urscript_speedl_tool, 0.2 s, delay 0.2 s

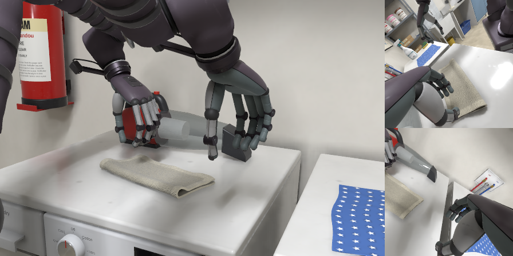R 60 177 600, -1 100 0, 64 0 77, 60, tips 15 4 140, 21 80 141, 4 79 141, -13 80 136, -28 83 121. L -142 241 855, 0 100 0, -76 0 65, 34, tips 15 -17 140, 21 -67 140, 4 -66 140, -12 -67 136, -27 -70 121. Camera 308, 0 24 97, 100 -2 0

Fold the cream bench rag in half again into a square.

speedl(in_tool([0.000, 0.000, 0.000, 0.00, 0.00, 0.00]), a=5) # right
rq_move(120) # right
set_thumb([0.000, 0.000, 0.000]) # right
set_index([0.000, 0.000, 0.000]) # right
set_middle([0.000, 0.000, 0.000]) # right
set_ring([0.000, 0.000, 0.000]) # right
set_little([0.000, 0.000, 0.000]) # right
speedl(in_tool([-0.008, 0.003, 0.083, 0.00, 0.01, 0.05]), a=5) # left
rq_move(177) # left
set_thumb([0.000, 0.000, 0.000]) # left
set_index([0.000, 0.000, 0.000]) # left
set_middle([0.000, 0.000, 0.000]) # left
set_ring([0.000, 0.000, 0.000]) # left
set_little([0.000, 0.000, 0.000]) # left
